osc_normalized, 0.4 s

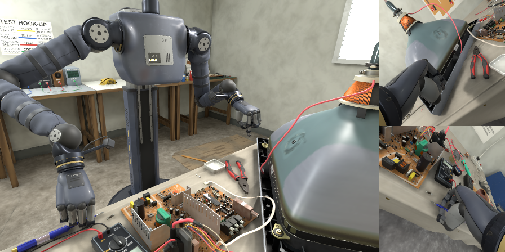R 474 -382 696, 4 -7 -100, 100 3 3, 0, tips 17 36 106, 19 53 108, 6 44 67, -10 42 59, -22 41 54. L 435 225 802, 32 1 -95, -95 5 -32, 0, tips 21 -44 80, 18 -47 124, 6 -44 75, -10 -40 66, -22 -39 60. Base. Camera 955 -409 1108, -78 53 -34, 55 83 2

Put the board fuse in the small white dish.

[0.000, 0.000, 0.000, 0.000, 0.000, 0.000, 0.89, 0.000, -0.026, 0.003, -0.004, 0.046, 0.003, 0.000, 0.002, 0.037, -0.004, -0.001, 0.025, -0.001, -0.005, 0.023, 0.000, 0.000, 0.000, 0.000, 0.000, 0.000, 1.00, 0.000, 0.000, 0.000, 0.000, 0.000, 0.000, 0.000, 0.000, 0.000, 0.000, 0.000, 0.000, 0.000, 0.000, 0.000, 0.000, 0.000, 0.000]
